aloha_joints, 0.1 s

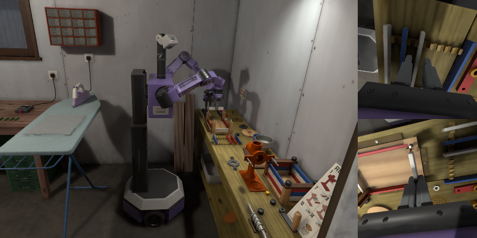R joints 120 -13 54 64 -18 -83 83, 502 108 134, -1 0 -100, 1 100 0, 6. L joints 140 32 8 105 -33 -50 -55, 485 328 46, 0 0 -100, 100 0 0, 24. Torso joints 659. Base. Camera 10 -1675 760, 10 92 -38, 100 -9 4
[2.447, 0.564, 0.135, 1.839, -0.576, -0.876, -0.967, 0.26, 2.086, -0.226, 0.936, 1.125, -0.317, -1.452, 1.449, 0.07, 0.659, 0.000, 0.000, 0.000]

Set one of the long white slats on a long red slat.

[2.398, 0.557, 0.137, 1.827, -0.601, -0.830, -0.971, 0.26, 2.063, -0.234, 0.916, 1.133, -0.340, -1.408, 1.438, 0.00, 0.659, 0.000, 0.000, 0.000]
